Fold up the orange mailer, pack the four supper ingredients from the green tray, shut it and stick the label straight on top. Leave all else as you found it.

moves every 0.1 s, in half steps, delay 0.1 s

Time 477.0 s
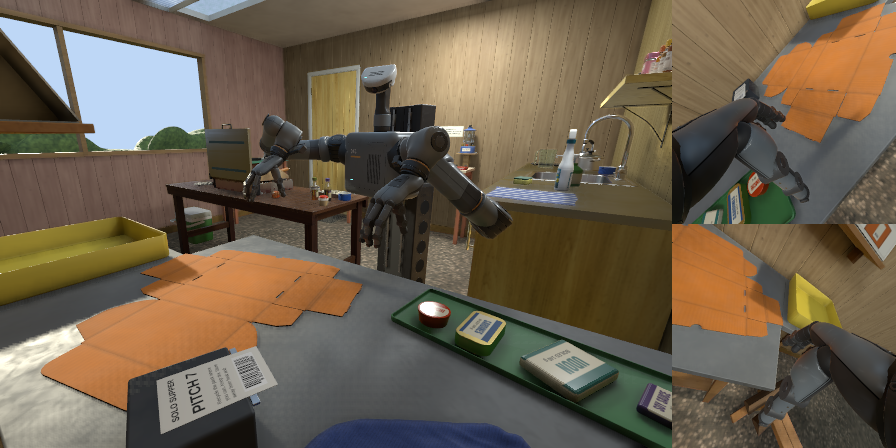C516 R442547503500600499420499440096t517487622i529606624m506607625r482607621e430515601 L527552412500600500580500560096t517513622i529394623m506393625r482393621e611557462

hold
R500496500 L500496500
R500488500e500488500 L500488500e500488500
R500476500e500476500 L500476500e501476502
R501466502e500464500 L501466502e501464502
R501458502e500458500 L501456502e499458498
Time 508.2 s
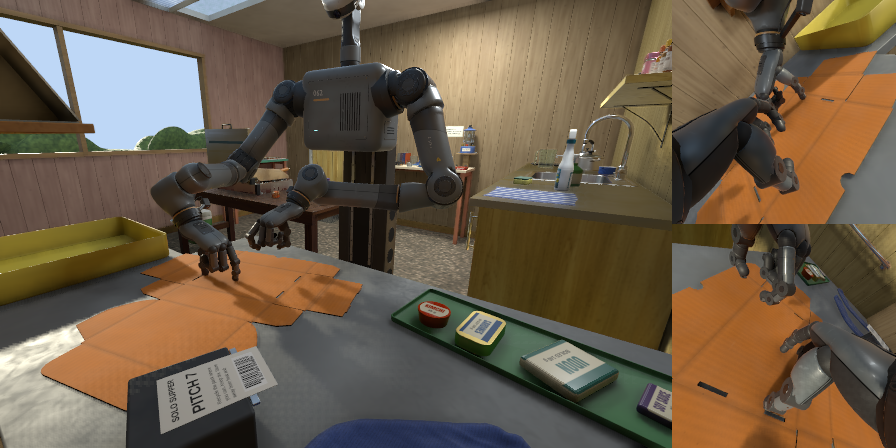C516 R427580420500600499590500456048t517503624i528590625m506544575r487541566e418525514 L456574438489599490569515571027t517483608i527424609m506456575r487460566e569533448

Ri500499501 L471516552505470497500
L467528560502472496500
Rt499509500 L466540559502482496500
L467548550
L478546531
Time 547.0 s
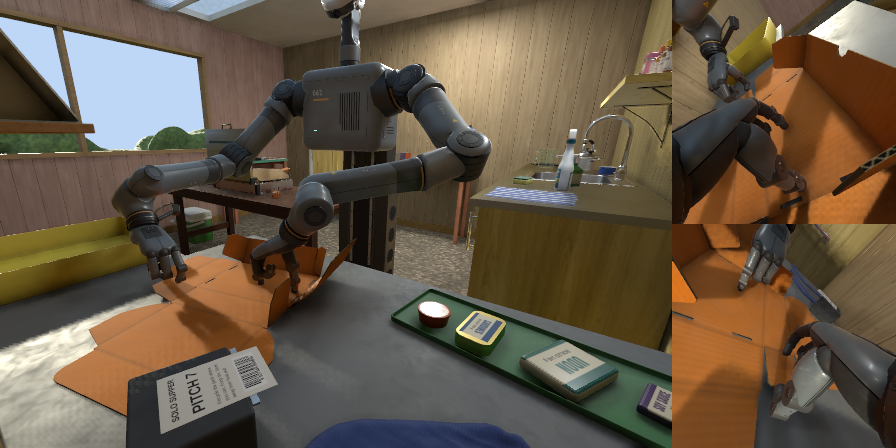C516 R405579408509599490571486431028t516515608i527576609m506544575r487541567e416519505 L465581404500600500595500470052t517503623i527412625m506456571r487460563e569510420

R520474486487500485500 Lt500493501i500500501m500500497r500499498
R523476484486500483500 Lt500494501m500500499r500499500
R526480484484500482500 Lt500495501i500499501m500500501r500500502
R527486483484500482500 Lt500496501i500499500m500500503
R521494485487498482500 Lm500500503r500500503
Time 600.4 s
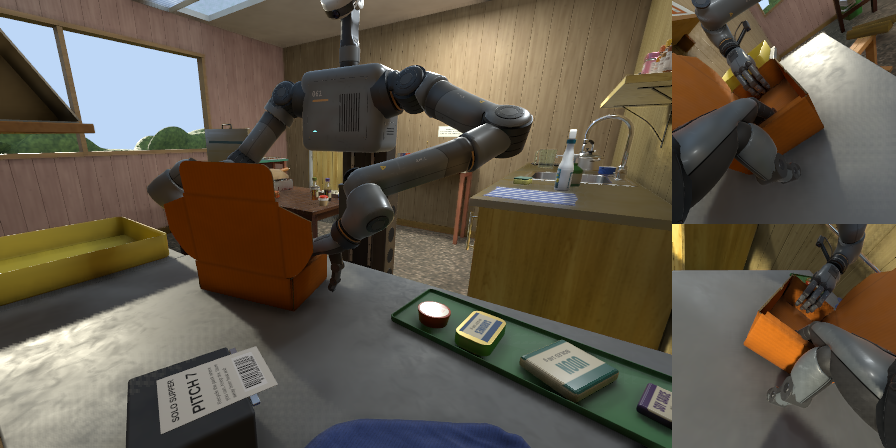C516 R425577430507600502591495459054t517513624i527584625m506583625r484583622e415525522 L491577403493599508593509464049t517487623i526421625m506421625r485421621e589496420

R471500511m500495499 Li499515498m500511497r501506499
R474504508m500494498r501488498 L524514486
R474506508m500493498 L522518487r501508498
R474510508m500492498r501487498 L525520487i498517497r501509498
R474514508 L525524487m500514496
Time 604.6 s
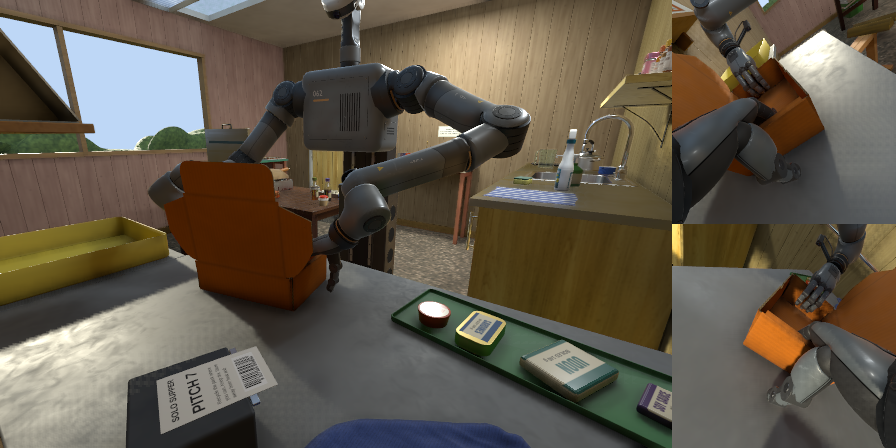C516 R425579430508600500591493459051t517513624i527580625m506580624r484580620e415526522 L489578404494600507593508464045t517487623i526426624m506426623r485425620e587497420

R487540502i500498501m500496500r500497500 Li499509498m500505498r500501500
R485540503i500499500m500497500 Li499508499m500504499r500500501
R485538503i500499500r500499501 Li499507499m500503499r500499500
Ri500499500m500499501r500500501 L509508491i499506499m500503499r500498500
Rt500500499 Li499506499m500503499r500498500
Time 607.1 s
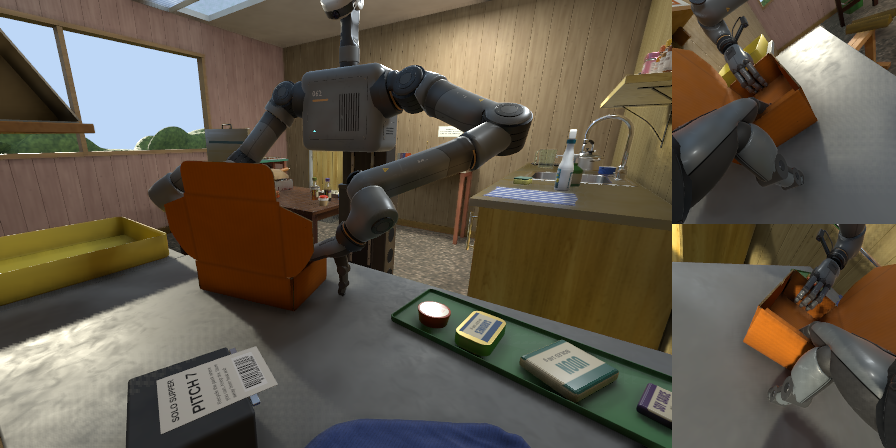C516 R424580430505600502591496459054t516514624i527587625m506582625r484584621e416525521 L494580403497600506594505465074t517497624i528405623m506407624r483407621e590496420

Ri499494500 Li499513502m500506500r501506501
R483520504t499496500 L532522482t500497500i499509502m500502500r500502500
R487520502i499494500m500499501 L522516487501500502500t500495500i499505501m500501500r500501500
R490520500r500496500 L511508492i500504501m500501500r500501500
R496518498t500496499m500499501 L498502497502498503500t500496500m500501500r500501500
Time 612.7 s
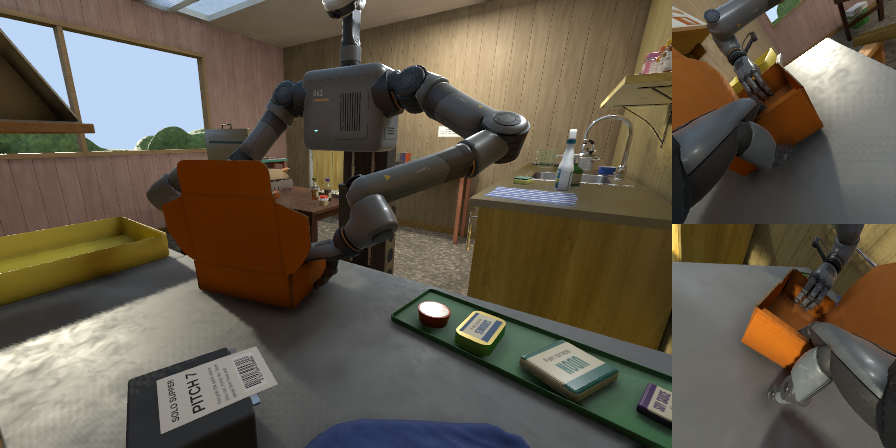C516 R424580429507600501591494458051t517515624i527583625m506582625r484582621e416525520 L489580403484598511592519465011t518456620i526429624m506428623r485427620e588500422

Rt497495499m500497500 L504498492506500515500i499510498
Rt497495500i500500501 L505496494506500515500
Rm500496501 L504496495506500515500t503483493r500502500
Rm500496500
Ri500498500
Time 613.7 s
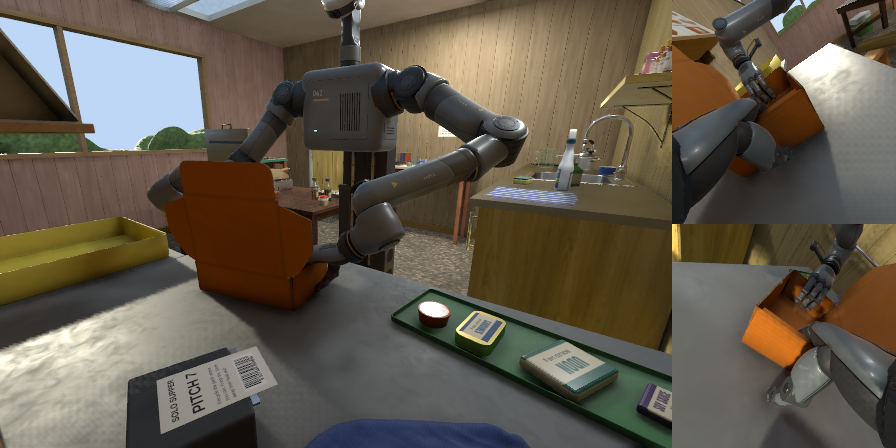C516 R425580428506600502591495458054t518512624i527584625m506582625r484582621e416525520 L489581403480597513591524465012t518458621i526430624m506429624r485429621e589502423

R496524498i500499500 L487496502495500482500t502490496i500505499m500501500
Rt496499500 L485500503492502479500t502490496m500503500e481478477
R494522499r500499500 L483502504490502475500m500502500
Rt497501501i500498501m500499501 L484500502490500475500t502490496i500504499r500502500
Rt497502500i500499500m500500501 L487500502492500479500t501491497i500502499m500501500
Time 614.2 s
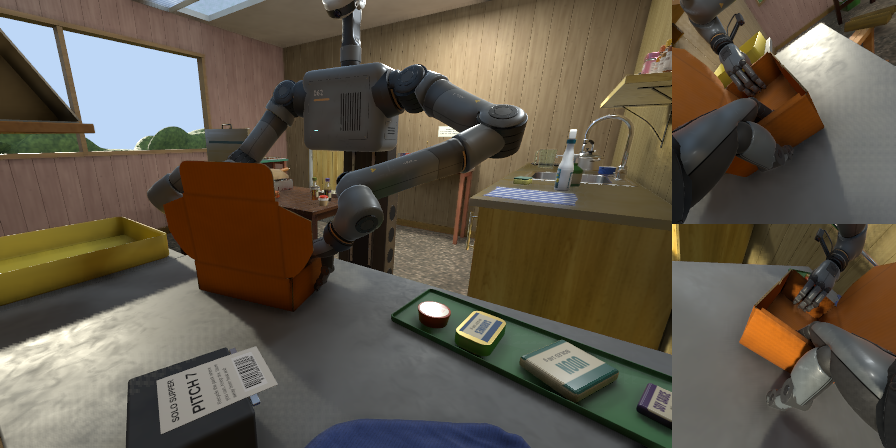C516 R425580428506600502591495458054t517510623i527582625m506578624r484581621e416525519 L488580403503600504593498464012t518459622i525432624m506429623r485431621e583496417

Rt497502500i500499500m500501501 L490500500494500485500t501492497i500501500m500500501
Rt497502500 L492502499t501493497i500499500m500499501r500501500
Rt497503500m500501501 L493502497t501493497
Rm500502501 Lt500495499i500500501m500499501
Rt497503500 Li500501500
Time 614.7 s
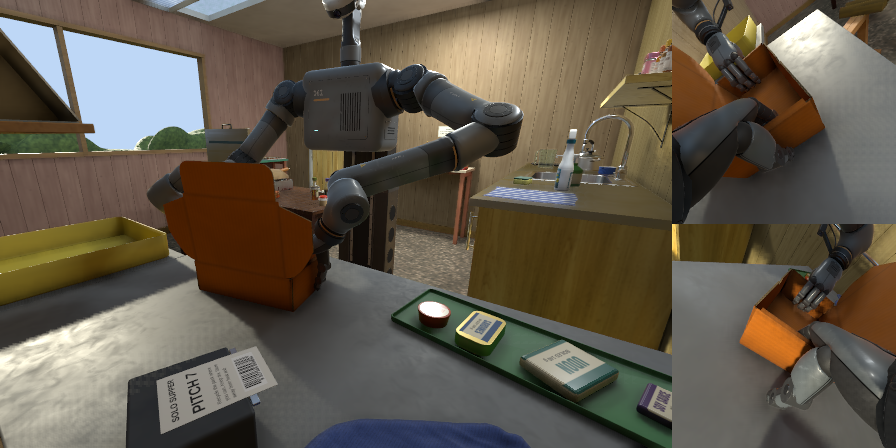C516 R425580428506600502591495458053t517511623i527581625m506580624r484581621e416525519 L487580403509600501593492464014t518462623i525433624m506430623r486432621e581496416

Rm500502501 Lt500490497i500503500m500500501r500501500
Rt497503500m500502501 Lt502481492i499507498m500502500r500502500
Rm500502501 Lt503475488i499511497m500504499r500503499
Rt497503500 Lr500503499
Rt497504500m500503501 Lt503475489i499511497m500504500r500503499
Lm500503500
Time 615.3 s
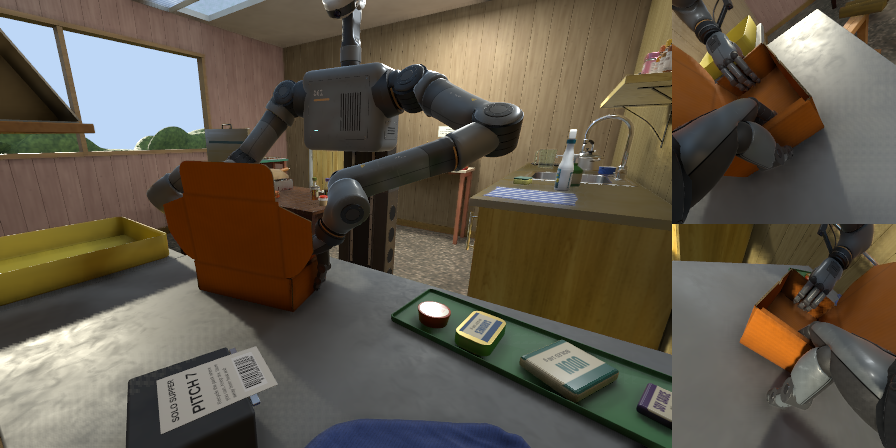C516 R425580428506600502591495458053t517511623i527581625m506580624r484581621e416525519 L488580403510600501593492464008t517459622i525435623m506434623r486434620e582496416

Li499510497
Rm500504502 Lr500502500
Lt503477489i499510497m500503499
L493500497502500503500
R498522501m500505502 L495500496505500507500
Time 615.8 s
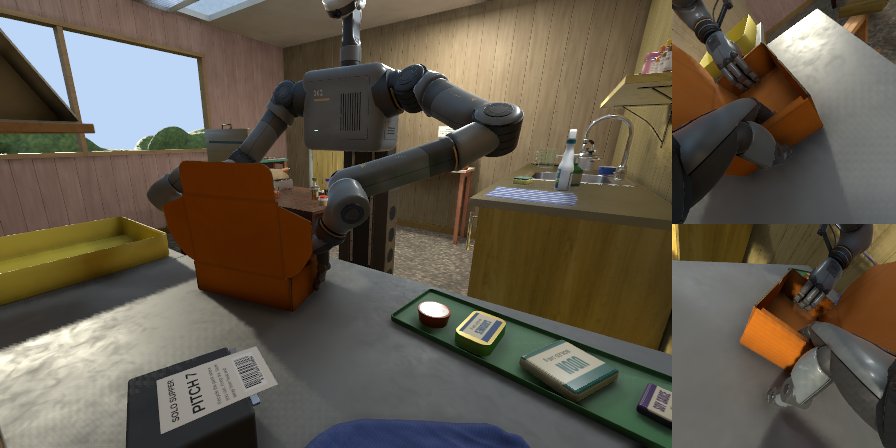C516 R424580428506600502590495458052t517512624i527581625m506580624r484581621e416525519 L488580403509600501593492464005t517457622i525436623m506435623r486436620e582496416

R496522501t497504500 L499500496504500509500
R494524502 L503502493505500511500r500503499
R492524503 L505502494506500513500
R491524504m500504501 L509502491506500513500t504479490i499513496m500504499
R489524505 L509502491505500511500
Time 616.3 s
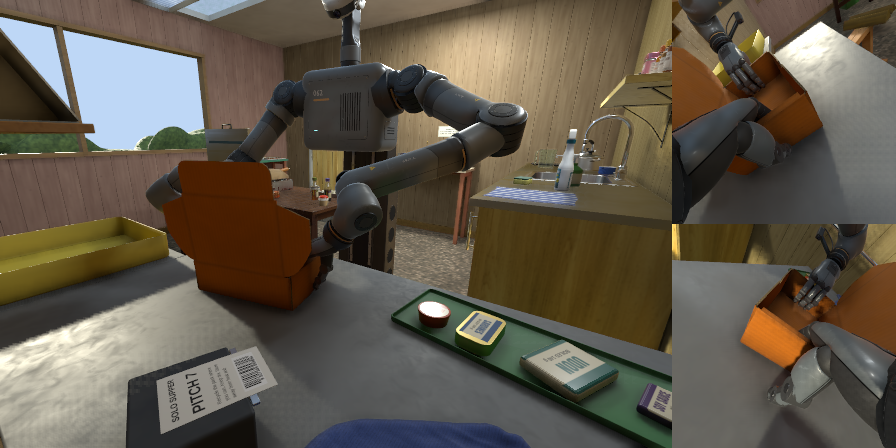C516 R424580428506600501591495458051t517514624i527581625m506582625r484582621e416525519 L489580403499600506593503464004t517454621i525434624m506434623r486434621e584496418

R489524505t497501500 L509502491503498508500t504481491i499515495m500506498
Rt497500500i500499500 L507504493502498503500
Rt497499500i500498500r500498500
Rt497498500m500501502r500497500 Lt503483492m500507498
Rt497497500
L504506492
R491524504t497497500i500498500m500501501r500497500 L503510493498500494500
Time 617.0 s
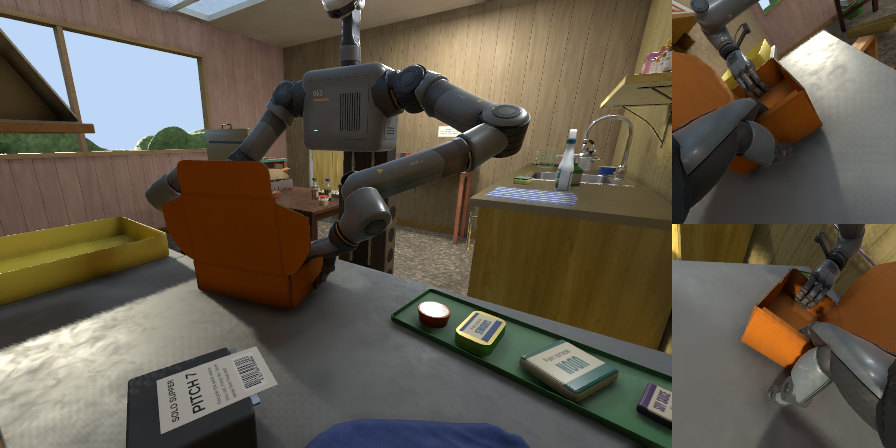C516 R424580428506600501591495458051t517515624i527582624m506583625r484583621e416525519 L489579403493599508593509464004t517453621i525433624m506433624r486433621e587497419

R492524503t498497500r500496500 L501514494496500491500
R494524502i500497501m500501502 L499518496498498490500
R495524503m500501502 L498520497498498490500
Rt499498501 L499522498496500488500
R494524502 L500528497496500488500
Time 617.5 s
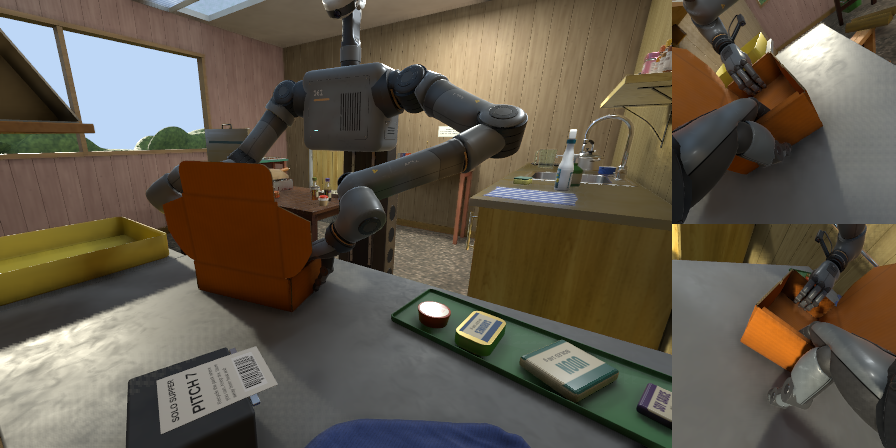C516 R424580428506600501591495458052t516512623i527580625m506581625r484581621e416525519 L489581403498600505593504464004t517454622i525434624m506433623r486434621e585497418

Lt503479489i499513496m500505499r500503499
R492524503m500503501r500499499 L502530496
Rt500499500
Ri500500499
Rm500503501 L502528496t502484493i499509498m500503500r500502500
Rt501499499r500499500 L507520495502500496500t501494498i500503499m500501500r500501500
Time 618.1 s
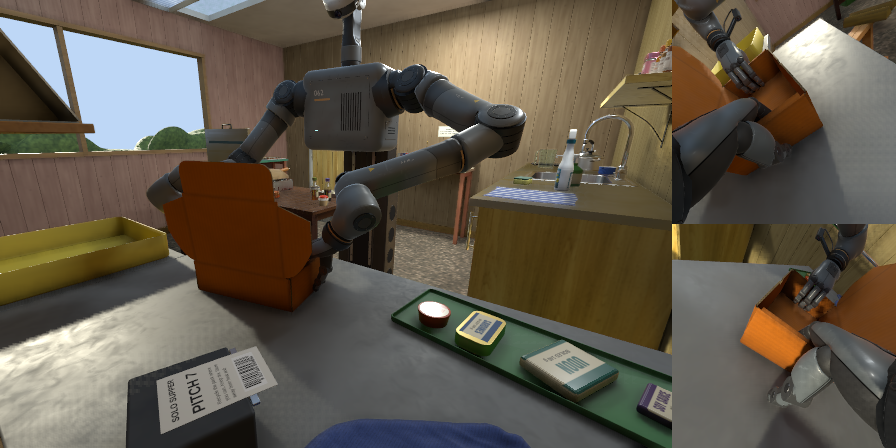C516 R424580428506600501591495458051t516513624i527580625m506580625r484581621e416525519 L488581403501600504593501464004t517455622i525435623m506434623r486435620e584497418

Rm500503501 L510510493503500500500t500501500i500499500m500499500r500499500
Ri500501500r500499500 L510508493504498502500t500502500i500499500m500499500r500499500
Rm500503501 L511506495t500503500i500499500m500499500r500499500
L511504495501500502500t500503500i500499500m500498500r500499500
Rt501499501i500499500 L510504493501500502500t500508501i500496500m500495500r500496499
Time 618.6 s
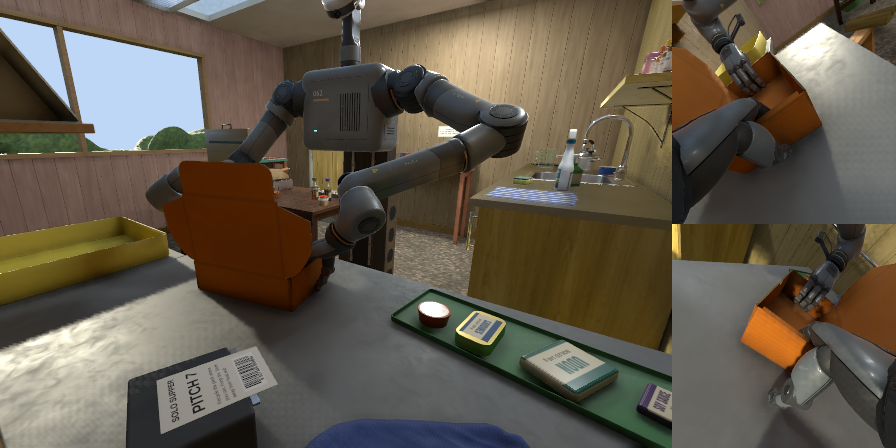C516 R424580428507600501591495459053t516512623i527582624m506581624r484581621e416525519 L489581403498600506593504464009t517457622i526431624m506431623r485431621e585497418

R495522503 L511504492503498500500t500521501i501489500m500488500r499492500
Rt502498501i500498500 L511504492502498503500t500526502i502482500m500482501r498483499
L510504493502500503500t500521501i502482499m500481500r499484499
Rr500499501 L510506493502500503500t499514500i501486499m500493500r499487499
Rm500501501 L510508493t499511500m500503500
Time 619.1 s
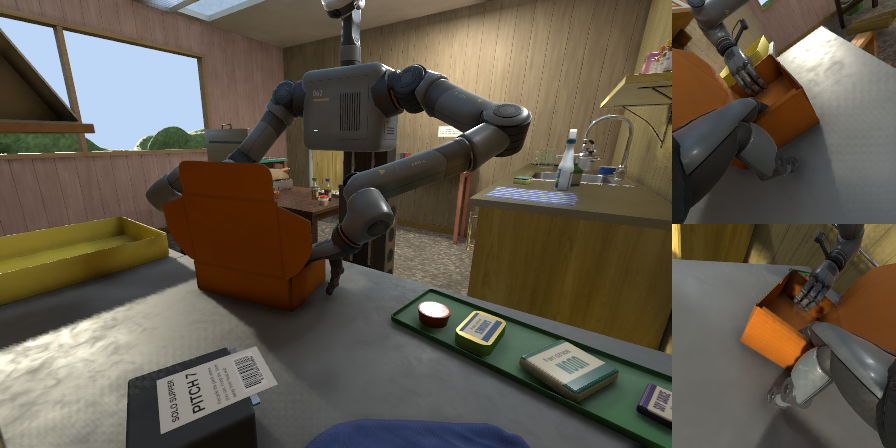C516 R424580428506600501591495459053t517512624i527581624m506582625r484581621e416525519 L491580402495600507593507464052t518480623i527411624m506411624r484414620e587496419

R493524505i500499501 L510510493t499510500m500507500
L510514493t499510500i500502501m500507500r500501500
Rm500500501 L511520495t499509500i500505501m500505500r500503501e504500502
Ri500498500 L511526495t499510501i499507502r500504501
Rr500498499 L511534495i499508502r500505501
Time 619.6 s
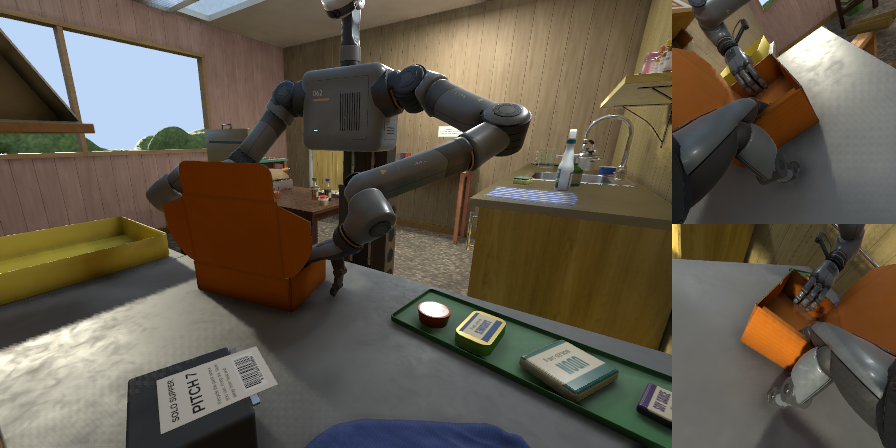C516 R424580428506600501591495459053t517512624i527582625m506582625r484581622e416525519 L492580401495600507593507465058t518484623i528404623m506417624r483408620e587496419

Rm500500501 L513538494t498511501i499507502r500505500
Ri500498500m500499501 L514544495t497511501i499507501
Rr500499500 Lr500503500
Rt502499500m500499500 Lt496512501i499506500
hold
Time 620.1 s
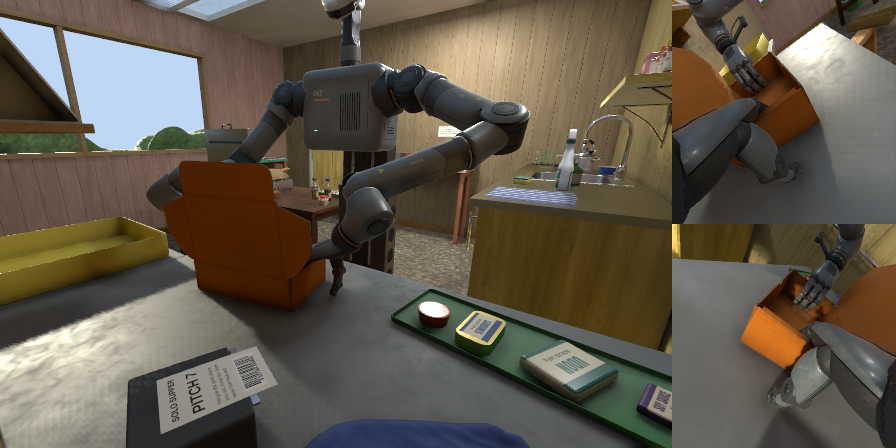C516 R424580428506600501591495458053t516512624i527581625m506582625r484581621e416525519 L491580401496600505593506465054t519485623i527411625m506418624r484414621e587496419

Lt495513501
R495522503m500498500 L514542495t495513500
R497520500 L510530498505502504500t495514500i500502500
R499516496 L503514500504502502500t494514500i500501500
R499514496 L497488502503500500500t495515500r500499500
Rt502500501i500499499 L491460504502500499500t496512499r500500501
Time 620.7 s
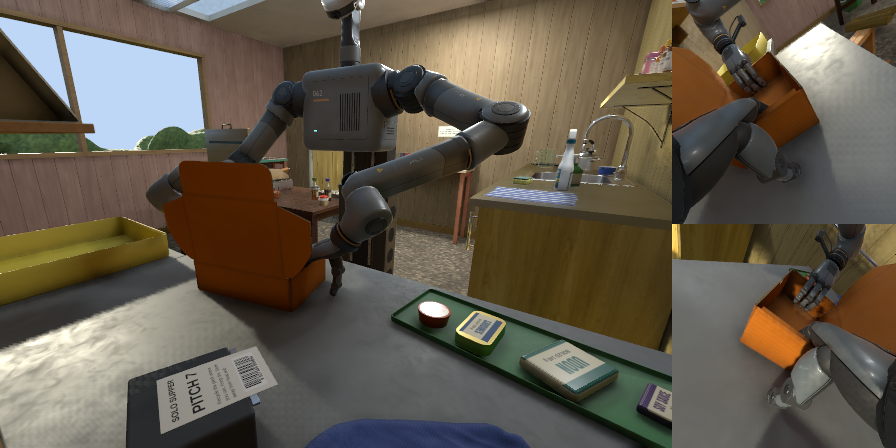C516 R424580427506600502591495458053t517511623i527580625m506581624r484580621e416525519 L491580402498600506593504464060t515493624i527415625m506418624r484415621e587495418

Rt501501501m500499501 L488428504500500500500t501497500i500499500r500501500
Rr500501500 L494414502499500498500t503490500r500503500
Rt499502500i500501500m500500501 L507424495498500497500t503489500i500501500r500503500
Ri500502501 L517446490t502493500i500502500e519456499
Rt498501500 L517482490i500504500
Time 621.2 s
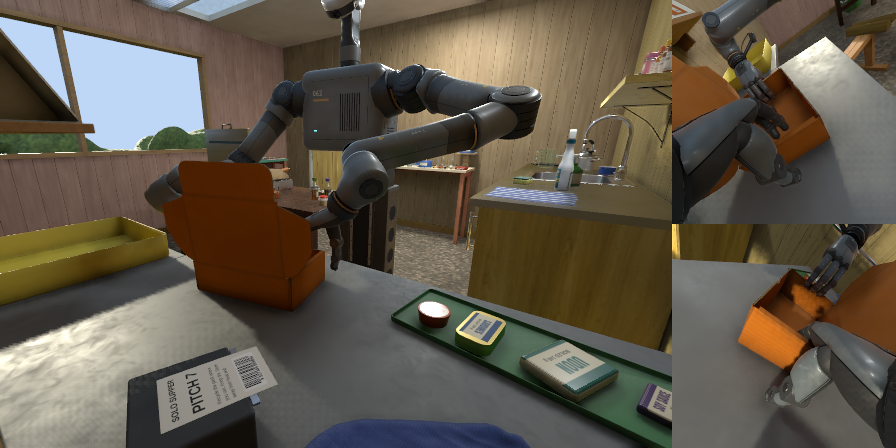C516 R424580427506600502591495458052t519512624i527579624m506580625r484581621e416525518 L491563402500600505594502465058t516490624i527414625m506418624r484417621e590486417

L513512491502500499500i500504500r500501500
Rt498502500m500501501 L505524494
Rt498502500 L500522497
Rt497502500 L500522500m500500501
R500516500m500502500 L502528499m500499502
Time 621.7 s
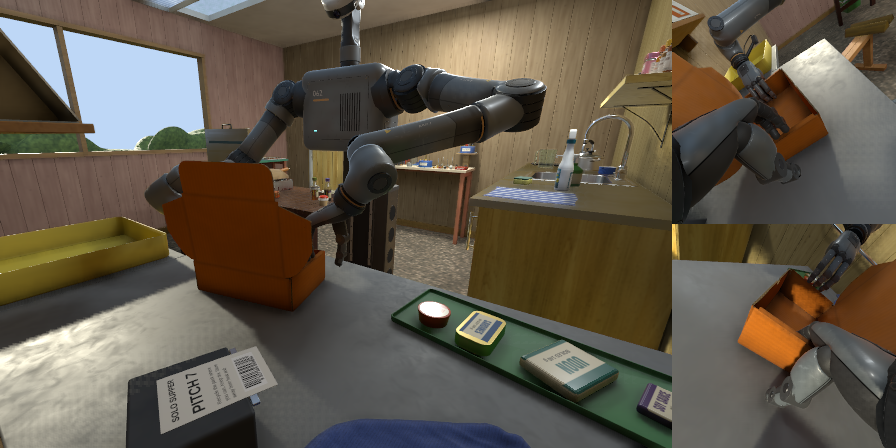C516 R424580427507600502591495458053t518512624i527581625m506580625r484581621e416525519 L493562401499600505594502465052t516488624i527419625m506420623r484419621e592484418

Rt497502500 L502532499
L503536498i500499500
Rt498502499 Lm500497504
Li500498500m500496505
Ri500500499 Li500497500m500495505
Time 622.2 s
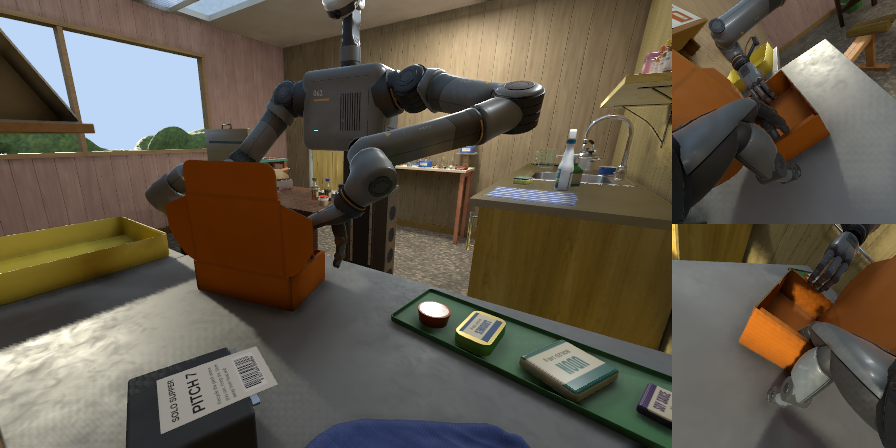C516 R424580427506600502590495458052t517512624i527581625m506581625r484581621e416525518 L492563401496600504593505464050t516487624i526421625m506422622r484419621e592485418

Lm500494506
R499514498t498499500i500503499m500504500r500503500 L508530494t500502500i501494500m500490506r500498500
R497506507505498504500t498497500i500505500m500506500r500505500 L511512495t500508500i501488500m500483505r499492500
R496498512506496508500t499496500r500505500 L517490496t500513500i501487500m500475504r499487500
R506492505505496507500i500503501m500504501r500504500 L526468492501490492500t500517500i501486500m500470501r499484500
R519488499t502498501r500501500 L536448485501480494500t501514499i501489500m500475497r499486500
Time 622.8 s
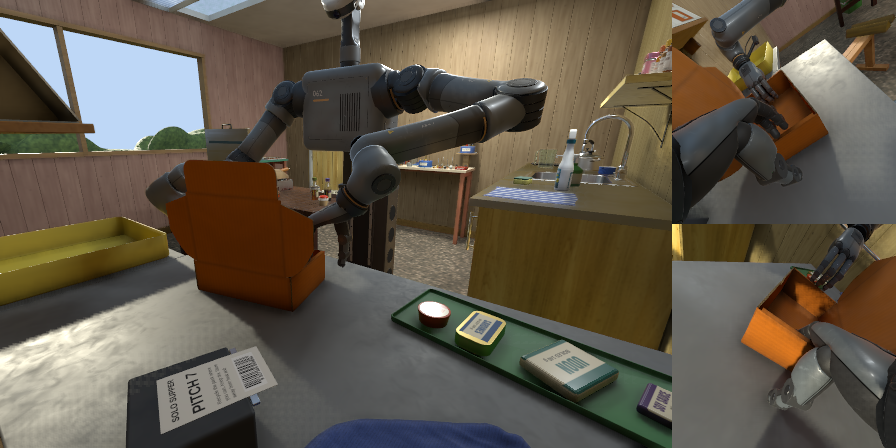C516 R423580428504600504591498459059t515510623i527585624m506586624r484586621e415525520 L495561400498600505594504465068t516494624i528409625m506410627r484411621e593483418

R522484497i500499500m500500501r500499500 L547458477500472497500m500496498
R515480497t501500500m500498500 L552484473502466499500m500506499
R507468495 L553500467502462499500m500509500
R500452497r500499500 L551504464502462499500t500501500
R496424501 L550506467499464498500
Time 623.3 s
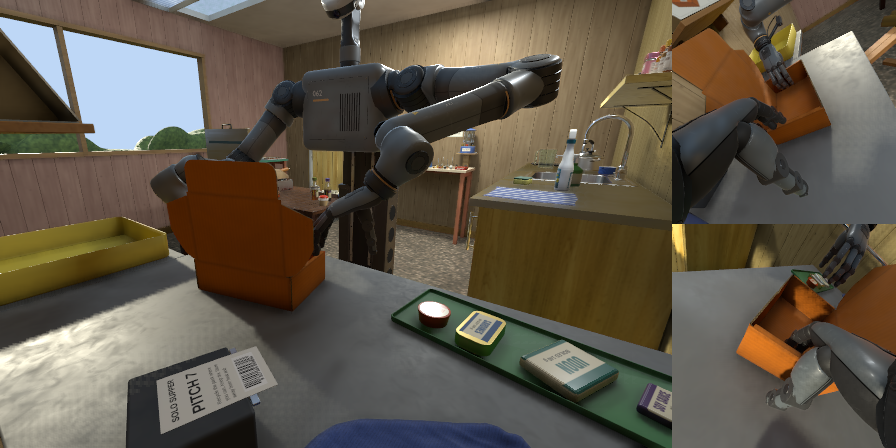C516 R427573428502600505591500459060t517509623i527585624m506586625r484586621e414524520 L508554393498600505600502495094t517508623i529398625m506397625r482398621e604468426

R494404502499502498500 L551506469499462498500
R491406501496508498500 L551504469500462500500
R486424500492518496500 L550504467500462500500
R477448499490526493500 L552506466500464500500
R473468500487532492500 L552506466500462500500
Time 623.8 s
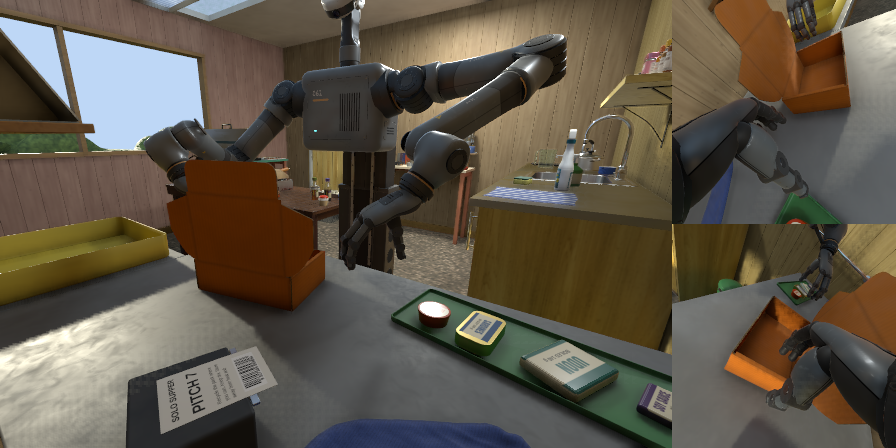C516 R425552428504600501588497453060t517509623i527585624m506586625r484585621e410521522 L521554385497600504596502527094t517509623i529398625m506398625r482398621e608460430

R471480501486534490500 L552504466499462498500
R472484502484534492500 L550504467499462498500
R472486502484534492500 L552504466500462500500
R473486500484534492500 L552504466500462500500
R473486500484534492500e529522534 L552504466500460500500
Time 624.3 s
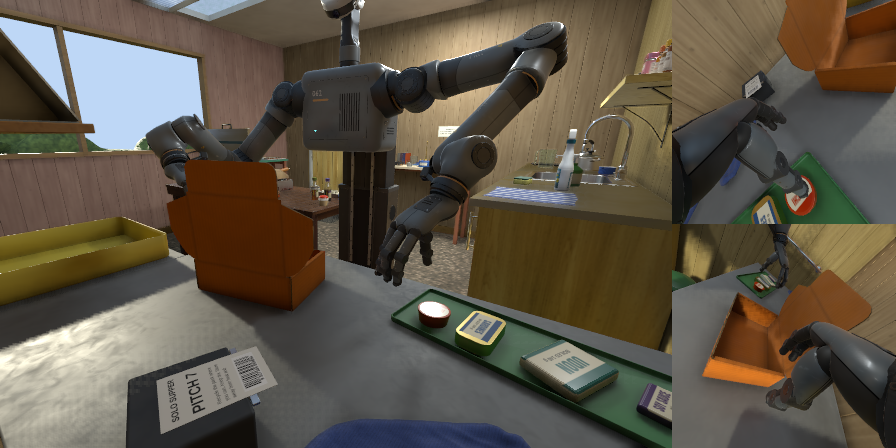C516 R418545428510598485569482430060t517509623i527585624m506586625r484585621e413525533 L535555375496600502581502558094t517509623i529398625m506398625r482397621e610455435

R473488500485534493500 L552504466500460500500
R474488501485534493500 L552504466500462500500
R474486501484534492500 L553504465500462500500
R474486501484534492500 L553504465500462500500e503498505
R474488498485534493500 L552504466500462500500e502500503
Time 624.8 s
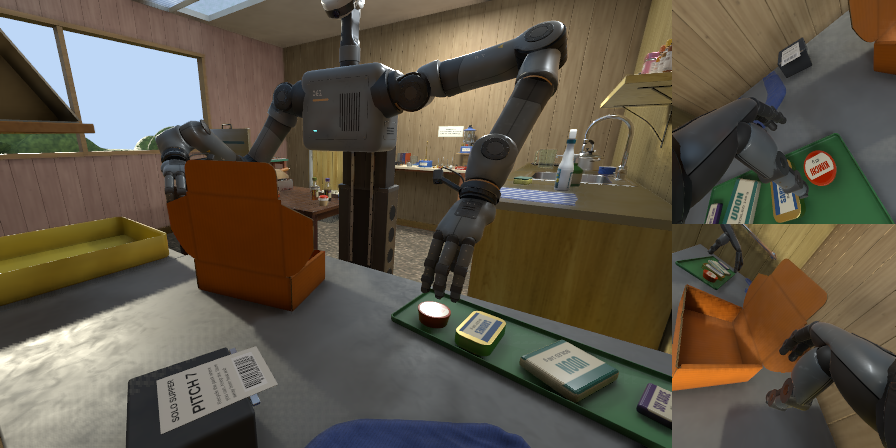C516 R410541427510594466539465415060t517509623i527585624m506586625r484585621e423532543 L551556366495600501553502585094t517509623i529398625m506398625r482397621e612453438

R474488498485534493500 L552504466500462500500
R476488500484534492500 L553506468500460500500
R478486501485532493500 L550504467500462500500e499502498
R481490501488528494500 L552504466500462500500
R487494499493516497500 L551504464499462498500
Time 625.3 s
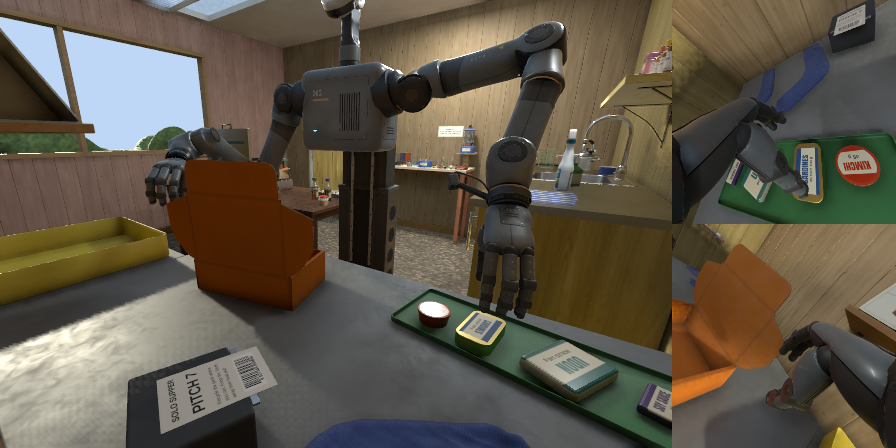C516 R403537426504587451509451413060t517509623i527585624m506586625r484585621e434537546 L565557357494600499520502598094t517509623i529398625m506398625r482397621e612454438

L552506466500462497500
R500500500500500500500 L550504467499462498500
L550502467499462498500
L552504466500462500500
L549504468500464500500
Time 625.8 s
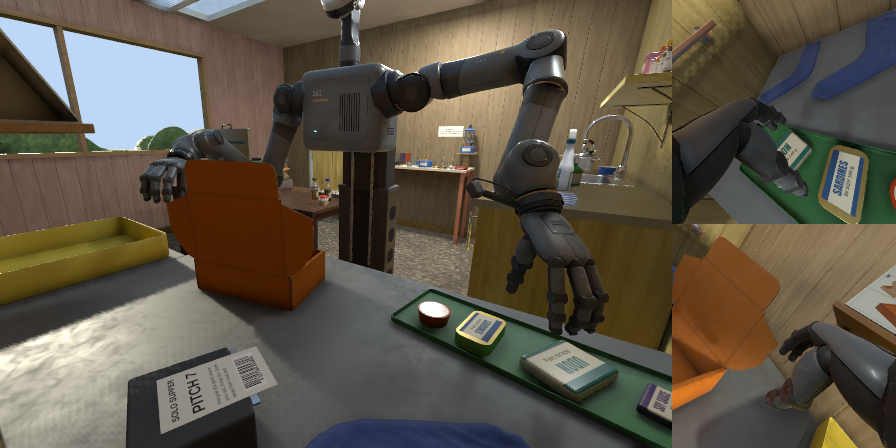C516 R402536426503586450504450414060t517509623i527585624m506586625r484585621e435537546 L577558348495600497488502599094t517509623i529398625m506398625r482397621e613458438

L545504470500468497500
L538502473500472497500
L523500484499484498500
hold
L501500502500500500500
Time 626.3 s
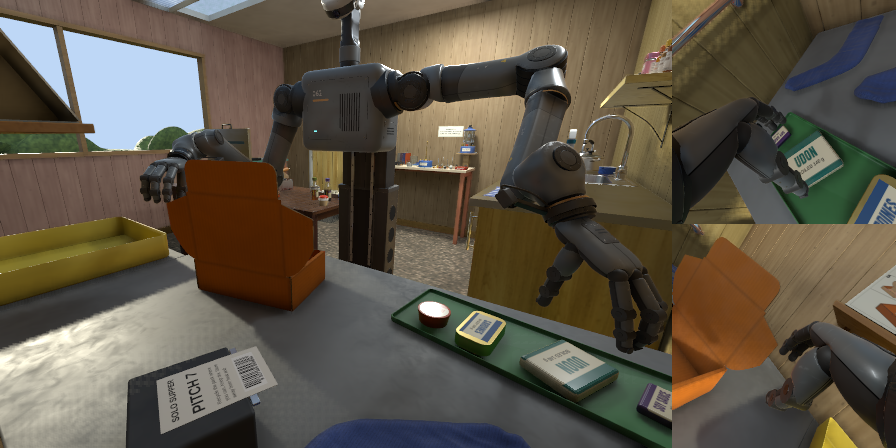C516 R402536426503586450504450414060t517509623i527585624m506586625r484585621e435537546 L588558341496600496462502592094t517509623i529398625m506398625r482397621e613465437

L498500501
hold
hold
hold
L501498502
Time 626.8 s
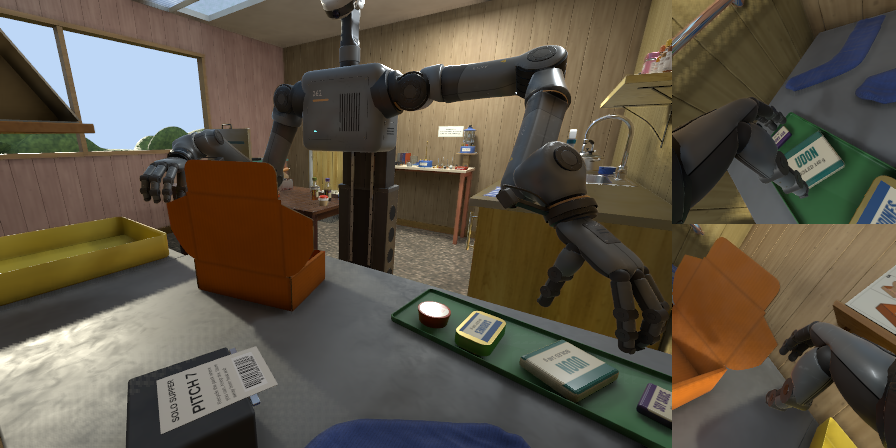C516 R402536426503586450504450414060t517509623i527585624m506586625r484585621e435537546 L588558341496600496462502592094t517509623i529398625m506398625r482397621e613465437

R501498502 L501498504
L501498504
hold
hold
L495516493500498500500
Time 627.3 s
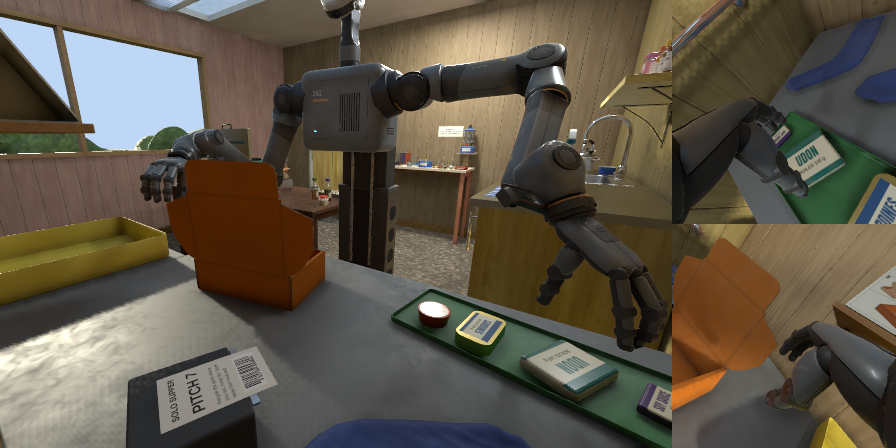C516 R402536426503586450504450414060t517509623i527585624m506586625r484585621e435537546 L588558342496600496462502592094t517509623i529398625m506398625r482397621e614464437

L492532489
R500500500 L491546487
L492548489
L494546495
L498538501
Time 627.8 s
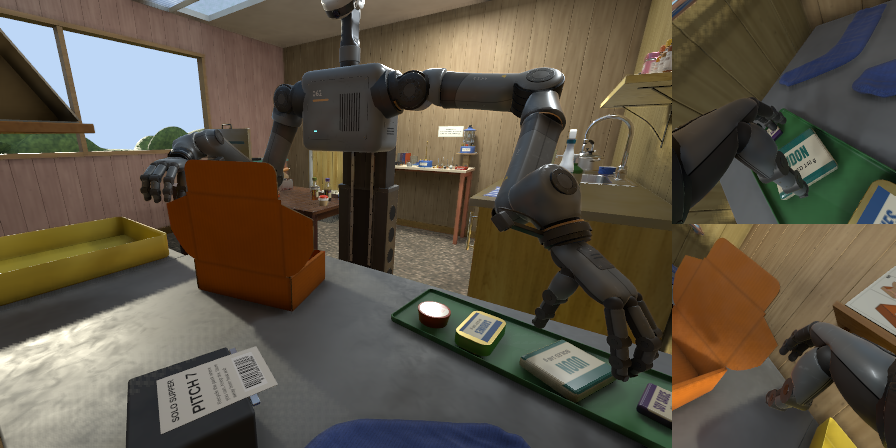C516 R402536426503586450504450414060t517509623i527585624m506586625r484585621e435537546 L586569339496600497461502592094t517509623i529398625m506398625r482397621e612478436

L498534501
L500534500
L500532500
L500530500e493520500
L500518500e496510501
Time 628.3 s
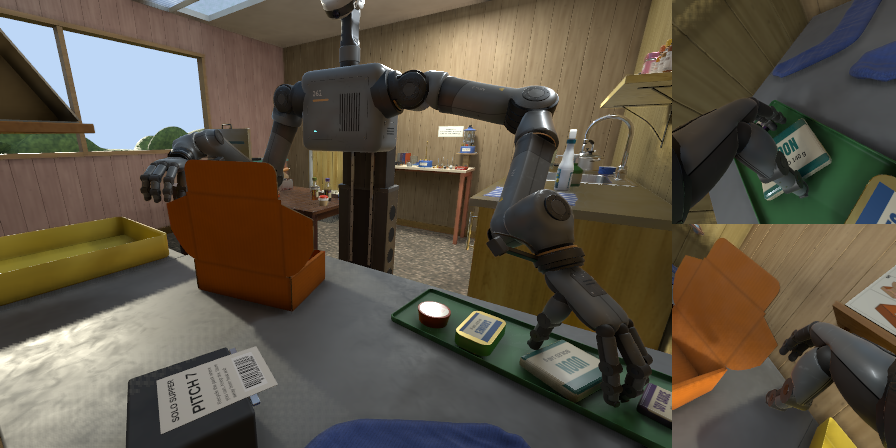C516 R402536426503586450504450414060t517509623i527585624m506586625r484585621e435537546 L586578339496600497461502592094t517509623i529398625m506398625r482397621e611485437

Le498502497
hold
hold
Lt500495501i500503500m500503500r500501500
L501504502t500493500i499505500m500505500r500504500
L501502502i500505500m500506500
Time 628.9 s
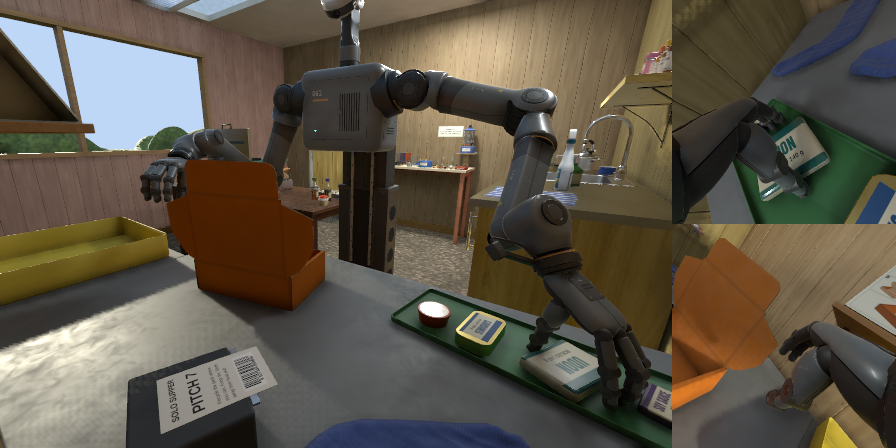C516 R402536427503586450504450414060t517509623i527585624m506586625r484585621e435537546 L586578339497600496461503592091t517507624i528400625m506399624r482398621e610486436

Lt500495500i500504500r500504500
Lt500494500i500505500m500506501r500504500
Lt500493501i500505500m500506501r500504500
Lt500494500i500504500r500504500
Lt500494500i500505500m500505500r500504500
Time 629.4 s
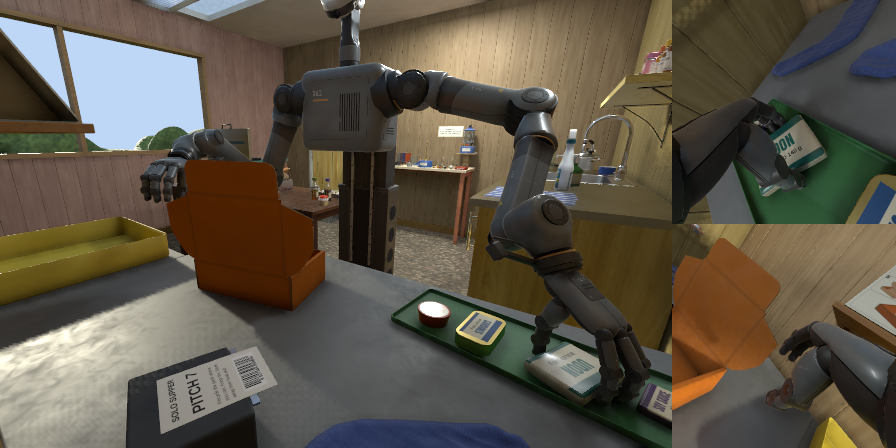C516 R402536426503586450504450414060t517509623i527585624m506586625r484585621e435537546 L586578339497600496461503592077t517499624i528407625m506403624r483404621e610486436

Li500505500m500505500r500504500
Lt500495500i500505500m500505500r500504500
Lt500495500i499505500m500505500r500504500
L500502503t500495500i499506500m500505500r500504500
Lt500495500m500505500r500504500
Lt500494500i499506500m500505500r500504500
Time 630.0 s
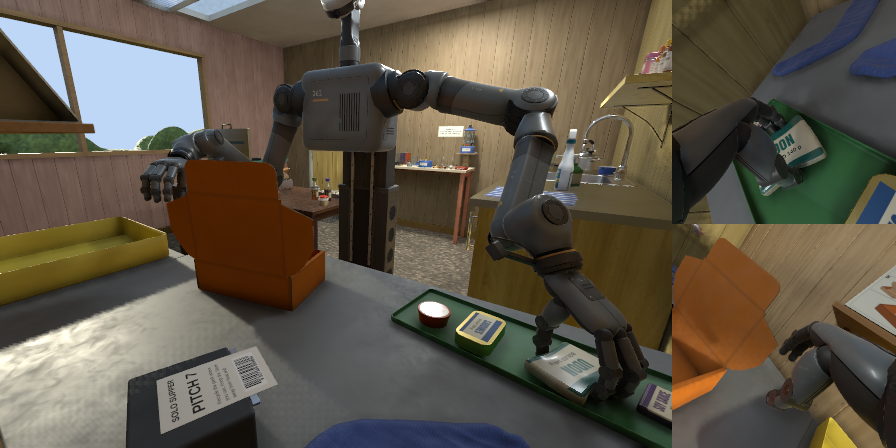C516 R402536426503586450504450414060t517509623i527585624m506586625r484585621e435537546 L586578339497600496461503592067t517494623i527412625m506409624r484411621e610486436

L500502500500498500500m500505500r500504500
Lt500499500i499506500m500505500r500504500
Lm500505500r500504500
Li499506500m500505500r500505500
hold
Lt500497500i500505500m500505500r500505500
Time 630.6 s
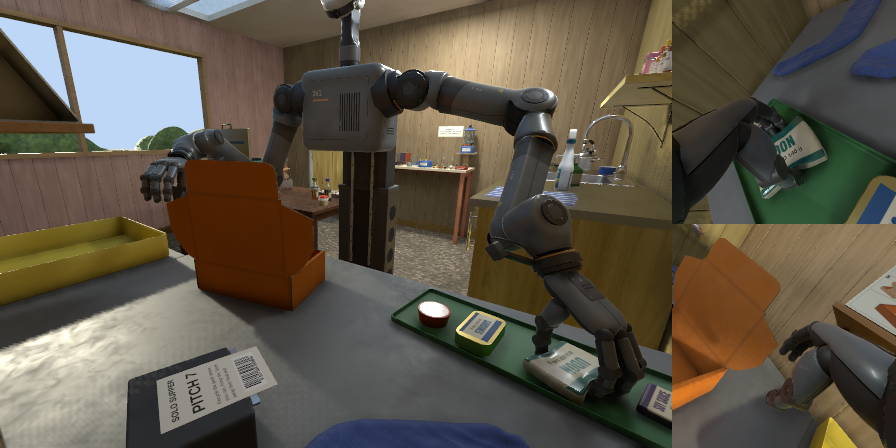C516 R402536426503586450504450414060t517509623i527585624m506586625r484585621e435537546 L586578339497600496460503592064t517496623i527416625m506415624r484416621e610486436

Li500505500r500505500
Lm500505500r500505500
Lt500497501i500505500r500505499
Lm500505501r500505499
Li500505500r500505500
Lt500498500i500505500m500505500r500505500
Li500505500m500505500r500505500
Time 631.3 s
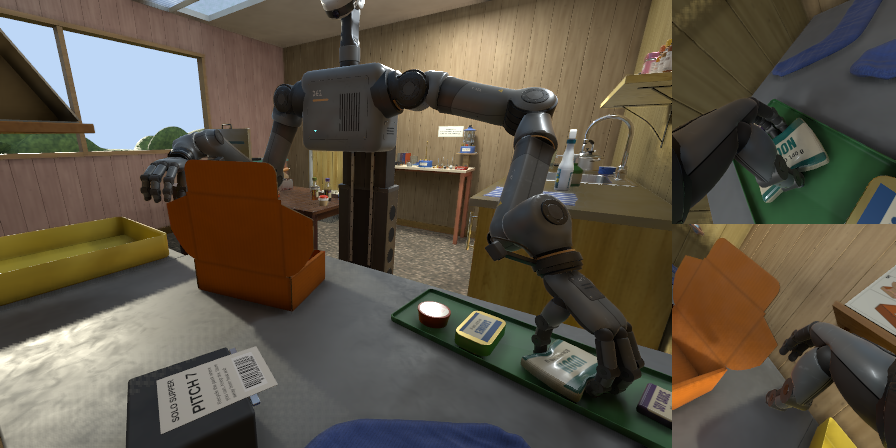C516 R402536426503586450504450414060t517509623i527585624m506586625r484585621e435537546 L586578339497600495460503592062t517499623i527420625m506420625r485423621e610486436

Lt500498500i500505500m500506500r500506500
Li499505500
L500502503i499506500m500505500r501506500
Li499506500m500505500r501506499
Li499507500m500506500r501507499
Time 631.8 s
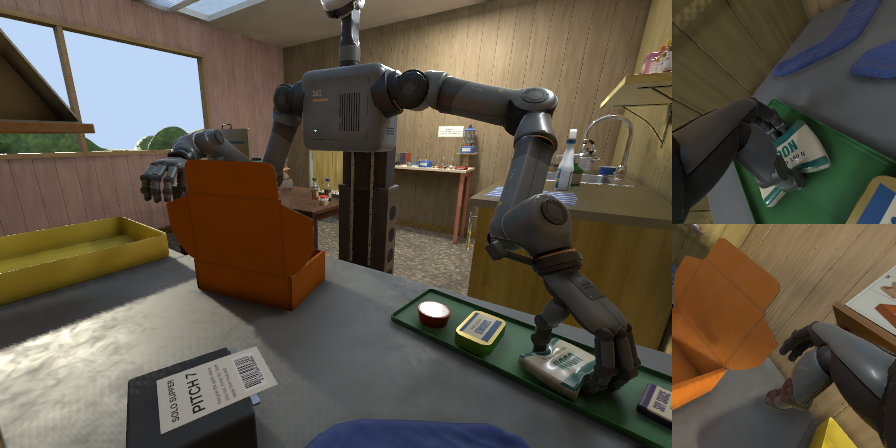C516 R402536426503586450504450414060t517509623i527585624m506586625r484585621e435537546 L586578339497600495460503592059t517500623i526425625m506425625r485428622e610486436

Li499507500r501506499
Li499508499m500506499r501506500
Li499509499m500506500r500505500
Li499509499r501506500
Lm500505500r501507499
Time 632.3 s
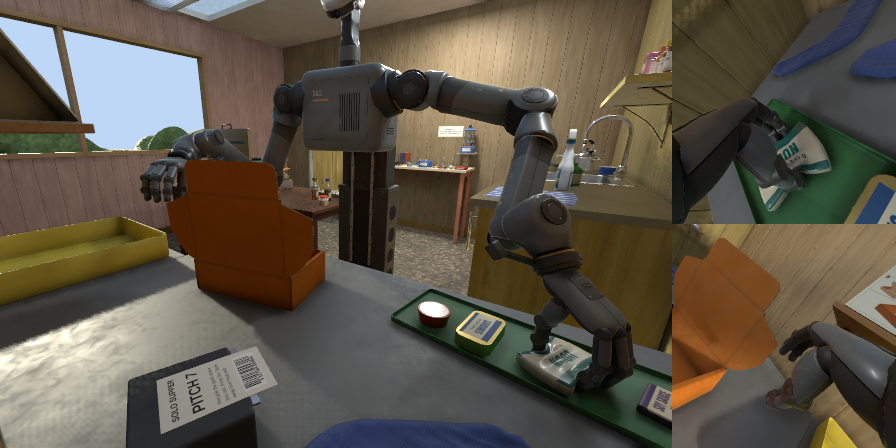C516 R402536426503586450504450414060t517509623i527585624m506586625r484585621e435537546 L586578339497600496460503592052t517500623i525431625m506431625r486434622e611486436

Lt500497500i500502499m500506499r501507499
Lm500506499r501507499
L500502500m500506499r501507499
Lm500505500r501507499
Li500501500m500505500r501507499
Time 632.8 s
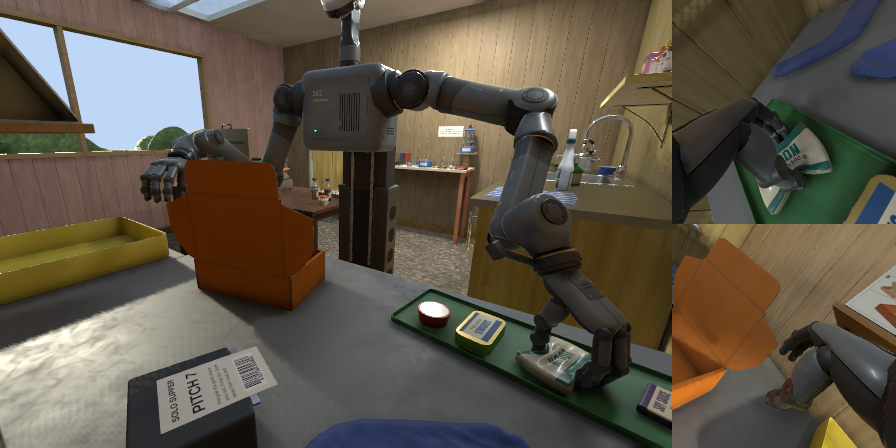C516 R402536426503586450504450414060t517509623i527585624m506586625r484585621e435537546 L586578339497600496461503592049t517500623i525433625m506437625r486441622e610486436

Lm500506500r501507499
Lm500506500r501507499
Lm500506499r501507499
L500502500m500507499r501507499
Lm500507499
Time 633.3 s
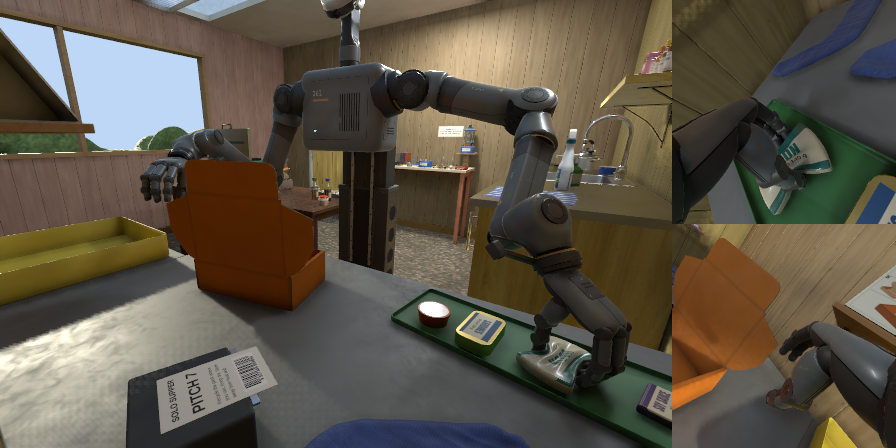C516 R402536426503586450504450414060t517509623i527585624m506586625r484585621e435537546 L586578339497600496461503592046t518500623i525434625m506442626r487446622e610486436

Lm500507499
Lm500507499
Lt499494500i500503499m500502498r500498499
L501502502t499488501i500506499m500503498
Lt500483500i499508498m500505497r500499499
